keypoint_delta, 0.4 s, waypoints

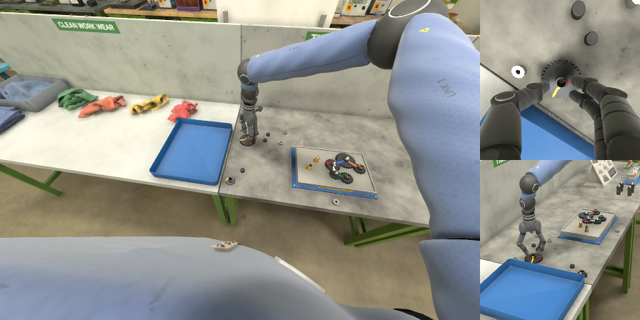R 43 659 658, 0 100 0, 48 0 -88, 37, tips 0 -30 177, 15 29 178, -15 29 178. Base. Camera 706, 0 81 58, 100 0 0

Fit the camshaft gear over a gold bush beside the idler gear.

R502514499503500498498501506t500500500i500500500m500500500 B500500500
